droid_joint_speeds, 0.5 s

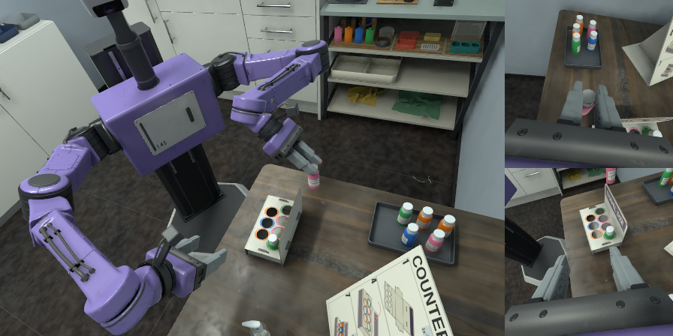R joints 114 24 60 46 30 -120 127, 590 -128 207, -31 70 -64, 91 41 0, 60. L joints 100 48 96 122 5 125 45, 548 196 180, 73 30 -61, 39 -92 1, 21. Torso joints 552. Base. Camera 943 -143 777, -61 28 -74, 57 81 -17

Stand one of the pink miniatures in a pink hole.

[0.00, 0.00, 0.00, 0.01, 0.00, 0.00, 0.00, 0.36, 0.16, -0.79, -0.22, -0.57, -0.10, 0.38, 0.19, 1.00, 0.000, 0.000, 0.000, 0.000]
